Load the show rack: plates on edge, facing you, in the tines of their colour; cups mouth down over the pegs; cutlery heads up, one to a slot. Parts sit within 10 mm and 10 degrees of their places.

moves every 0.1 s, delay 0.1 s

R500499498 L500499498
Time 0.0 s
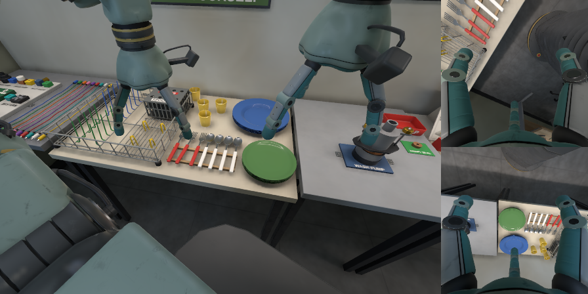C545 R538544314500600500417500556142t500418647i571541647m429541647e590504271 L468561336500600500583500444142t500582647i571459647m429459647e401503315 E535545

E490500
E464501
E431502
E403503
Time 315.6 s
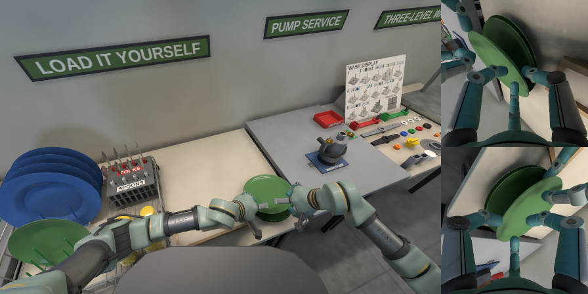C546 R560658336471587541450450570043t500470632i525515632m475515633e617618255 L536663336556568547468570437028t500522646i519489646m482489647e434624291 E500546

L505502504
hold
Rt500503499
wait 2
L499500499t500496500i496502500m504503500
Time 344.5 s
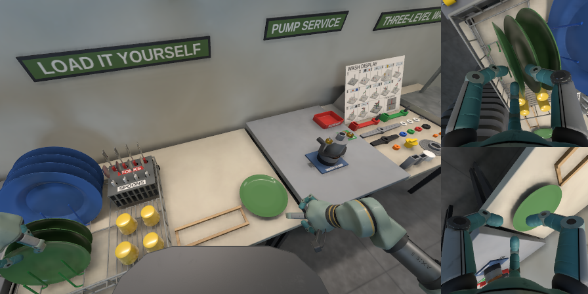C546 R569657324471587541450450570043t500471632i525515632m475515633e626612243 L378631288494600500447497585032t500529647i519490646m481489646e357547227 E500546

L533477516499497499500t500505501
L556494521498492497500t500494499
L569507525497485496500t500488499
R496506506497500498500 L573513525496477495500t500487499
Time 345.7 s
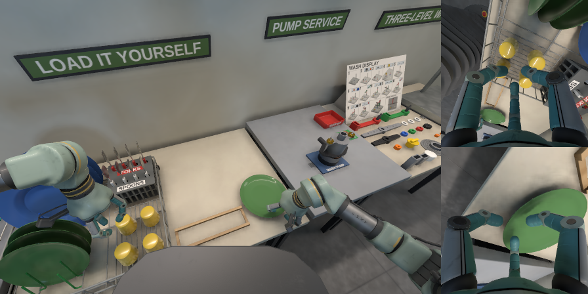C546 R559672335485596522444474578043t500471632i525515632m475515633e616614269 L427631305507599487403510523028t500522647i519490646m481489646e365567271 E500546

R494505508 L553512508496455504500
R491501511 L554513509498455504500
R491499512 L556514508500457503500
R493498510 L560515508503458502500
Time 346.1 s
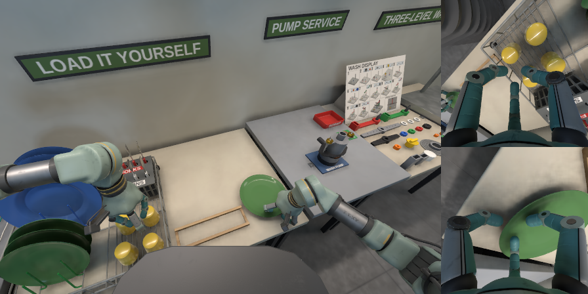C546 R557676337485597521444474578043t500471632i525515632m475515633e613615272 L444635308510599487404506474028t500522647i519490646m481489646e374572287 E500546

R496497506 L565516507506461500500
R498494503 L571518506510465497500
R499488502 L577521506515472493500e554540530
R498484502t500501500 L580523507519480487500e553552517
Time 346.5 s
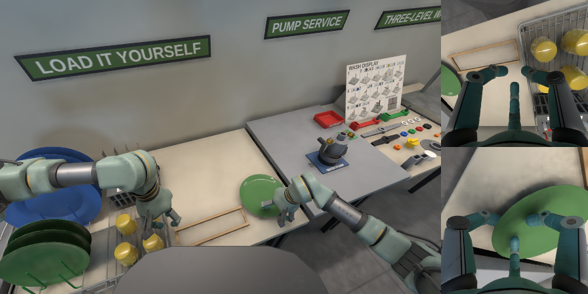C546 R556675340485597521444474578043t500470633i525515632m475515633e611616274 L464641311512599497424507436028t500522647i519490646m481489646e388578300 E500546

R498481502 L581524508522489481500
R497481502 L580526510523496476500
R497482502 L579527513523501473500
R497486501 L576530518521501472500
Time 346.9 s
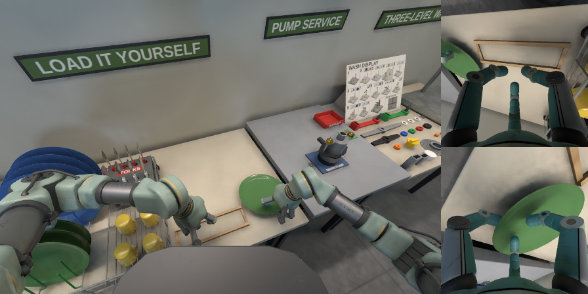C546 R555670341485596521444474578043t500470633i525515632m475515633e611614276 L490649315527594521439534429028t500522647i519489646m481489646e404596303 E500546

R498491500 L572533525517498473500
L564535532513494475500e534547472
L554535538508490480500e537537479
L540529536504490485500
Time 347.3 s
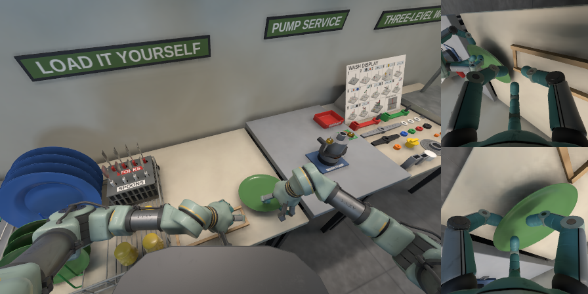C546 R554667341485596521444474578043t500470633i525515632m475515633e612613278 L515659324552576539455563437028t500522647i519489646m481489646e415615293 E500546

L523519524
L508509512501496496500
L500503504
Rt500502499
